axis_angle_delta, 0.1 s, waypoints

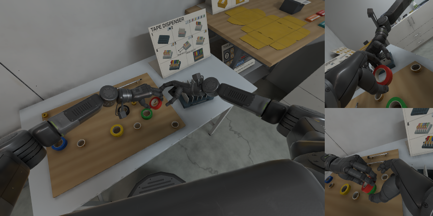R 476 -121 127, -19 83 -53, 98 18 -6, 74, tips 15 2 124, 23 91 125, 6 91 125, -10 40 66, -21 39 59. L 467 -78 116, 4 -52 -85, -18 83 -52, 56, tips 15 -4 124, 24 -75 125, 6 -75 125, -10 -43 56, -22 -42 51. Base. Head -13 56. Camera 66 -18 679, 53 -12 -84, -22 -97 0

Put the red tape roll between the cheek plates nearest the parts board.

right position: -0.3 1.4 -0.8; rotation: -0.82 0.32 0.47 0.8; gripper: 7.4; index: 0.0 0.0 0.0; middle: 0.0 0.0 0.0; ring: 0.0 0.0 0.0; little: 0.0 0.0 0.0
left position: 0.0 -0.2 -0.4; rotation: 0.14 -0.92 0.38 0.5; gripper: 4.2; thumb: 0.1 -1.7 0.0; index: -0.1 1.0 -0.2; middle: 0.0 0.8 -0.2; ring: 0.0 0.0 0.0; little: 0.1 0.1 0.0
base: 0.0 0.1 0.0
head: 0.7 0.1
